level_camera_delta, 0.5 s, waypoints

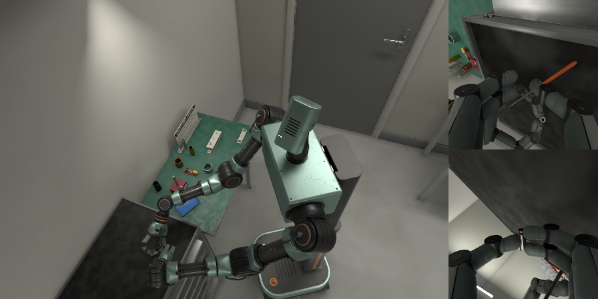R -487 1326 394, -34 48 -81, 70 71 13, 2, tips 0 -11 130, 12 8 131, -12 8 131. L -396 1304 386, -10 83 55, -39 48 -79, 15, tips 0 17 146, 12 -15 147, -12 -16 147. Base. Camera 1533, -10 81 57, 99 12 0

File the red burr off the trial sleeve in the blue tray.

R500500500500500500498t500507496i500493496m500495498 L495504481488534528501t500500500i500500500m500500500 B500500500
